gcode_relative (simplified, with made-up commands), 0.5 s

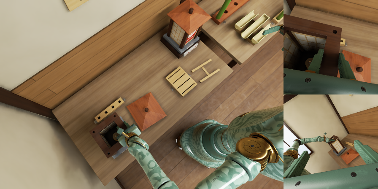R 393 -124 568, 15 99 -7, 92 -17 -35, 110. L 392 650 266, 69 15 -70, 21 -98 0, 36. Base. Camera 248 607 1215, 26 -13 -96, -44 -90 1

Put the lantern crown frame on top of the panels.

T2 G91 G1 X0.0 Y-0.3 Z-13.2 A0.0 B0.0 C0.0 S25.4
